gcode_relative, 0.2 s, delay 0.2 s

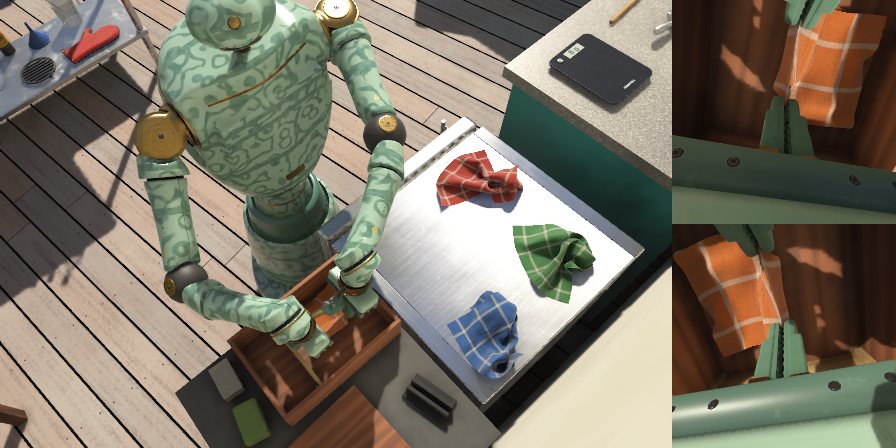R 545 -224 60, 0 22 -97, 100 0 1, 3. L 541 -138 58, 0 -22 -98, -100 -1 0, 3. Base. Camera 901 -316 1177, -43 23 -87, 63 77 -10

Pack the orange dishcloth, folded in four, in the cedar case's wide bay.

T1 G91 G1 X8.2 Y0.1 Z-5.7 A0.0 B-0.6 C0.0 S1.9
T2 G91 G1 X8.1 Y0.5 Z-5.3 A-0.1 B-0.7 C-0.1 S0.0
